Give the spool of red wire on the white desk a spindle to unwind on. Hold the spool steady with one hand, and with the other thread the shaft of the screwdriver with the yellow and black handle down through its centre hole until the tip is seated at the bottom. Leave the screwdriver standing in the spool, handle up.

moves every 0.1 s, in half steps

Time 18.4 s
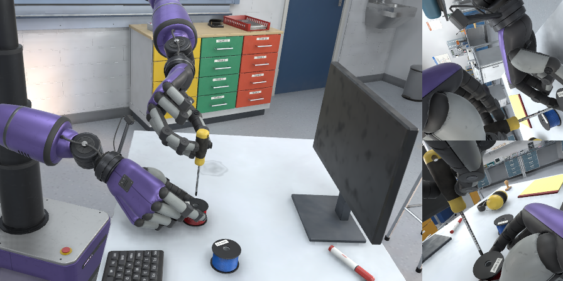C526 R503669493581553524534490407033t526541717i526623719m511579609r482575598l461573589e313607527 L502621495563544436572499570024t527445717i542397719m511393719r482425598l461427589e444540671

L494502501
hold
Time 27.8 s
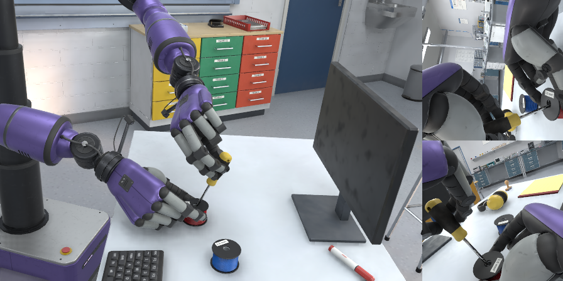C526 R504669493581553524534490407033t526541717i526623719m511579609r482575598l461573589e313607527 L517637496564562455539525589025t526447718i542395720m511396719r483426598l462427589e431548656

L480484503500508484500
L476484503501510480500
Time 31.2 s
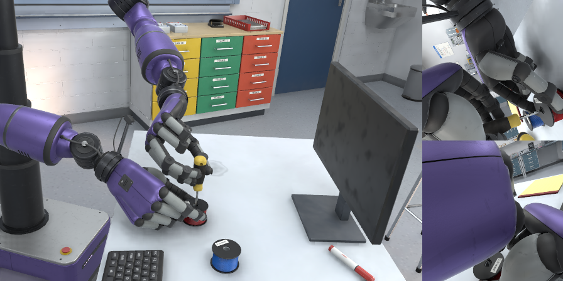C526 R503669493581553524534490407033t526541717i526623719m511579609r482575598l461573589e313607528 L504639492570539440565502576025t526447717i542395720m511396719r482425598l461426589e425559659

hold
Lt504479494i498512496m500507497
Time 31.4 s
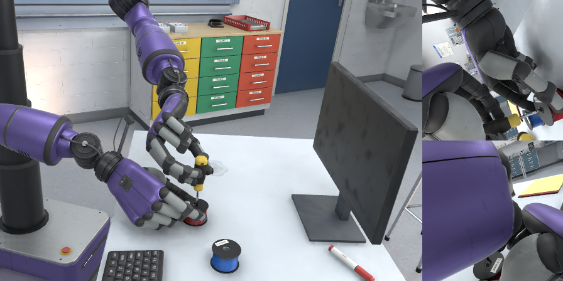C526 R503669493581553524534490407033t526541717i526623719m511579609r482575598l461573589e313607528 L504639492569539440565502576025t526447717i542395720m511396719r482425598l461426589e425558659

L499492504t501493498i499504499m500503499
Lt500501500i500499500m500499500
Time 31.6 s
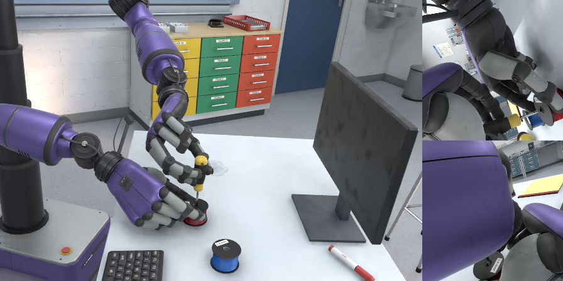C526 R503669493581553524534490407033t526541717i526623719m511579609r482575598l461573589e313607528 L504639492569539440565502576027t526448717i541395720m511396719r482425598l461426589e425558659

Lt500502500i500498500m500498500
Lt500502500i500496500m500496500
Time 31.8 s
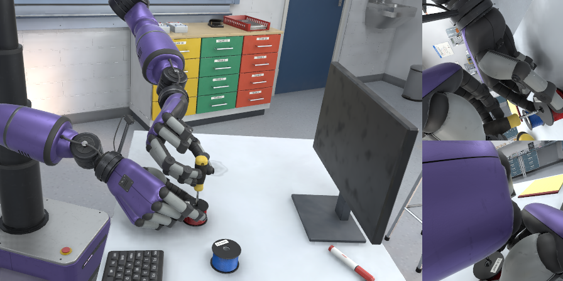C526 R503669493581553524534490407033t526541717i526623719m511579609r482575598l461573589e313607528 L504639492569539440565502576030t525449718i542393720m511394719r482425598l461426589e425558659

Lt500503500i500496500m500496500
Lt501508500i500488500m500489500r501504505l501504504
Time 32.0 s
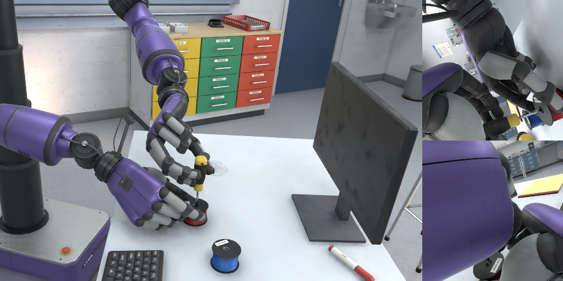C526 R503669493581553524534490407033t526541717i526623719m511579609r482575598l461573589e313607528 L504639492569539440565502576035t525451718i542390720m511391719r482425598l461427589e425558659

Lt501505500i500491500r501505507l500502505
Lt501502500r500501508l500502507
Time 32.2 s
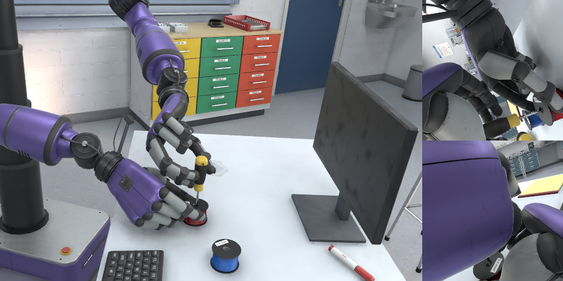C526 R503669493581553524534490407033t526541717i526623719m511579609r482575598l461573589e313607527 L504639492569539440565502576047t526456718i542382720m511383719r483429604l461429593e425558659

Lr500501507l501501505
Lt500499500l503504506
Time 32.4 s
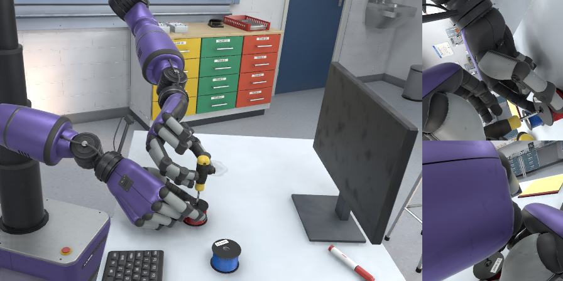C526 R503669493581553524534490407033t526541717i526623719m511579609r482575598l461573589e313607527 L504639492569539440565502576047t526455718i542382720m511382719r483429608l462430597e425558659

Rt502517497i503482496 L497490506t500504500i500496500m500495500r500500504l502502506
Rt501505499i501495499l500501500 L491486511t500512500i500487500m500487500r499500504l501501506
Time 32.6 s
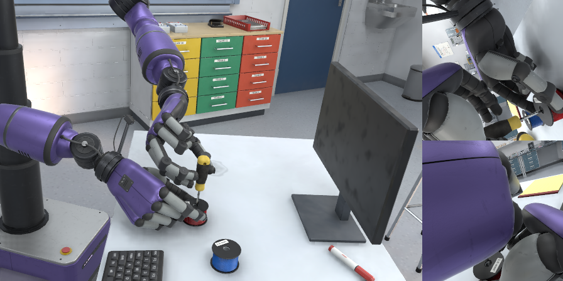C526 R503669493581553524534490407034t526541717i526623719m511579609r482575598l461573589e313607527 L504639492569539440565502576051t526457718i542380720m511380719r483429611l463432601e425558660

Rt500499500i500501500l500500501 L484482518t500514500i500486499m500485500r499500504l500500503
Rt500498500i500502500l500499500 L482476531m500490500r500500503l500500502
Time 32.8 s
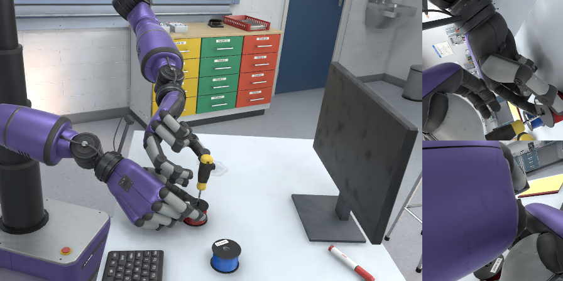C526 R503669493581553524534490407036t526539717i526625719m511579609r482576598l461573590e313607527 L502638494570540440564502577072t526467718i542369719m511369719r482429613l463432603e427559664

Rt500497500i500503500l501499500 L486472544i500496500r500501503
Rt500495500i500504500m500500501r500499501l501500501 L502466558
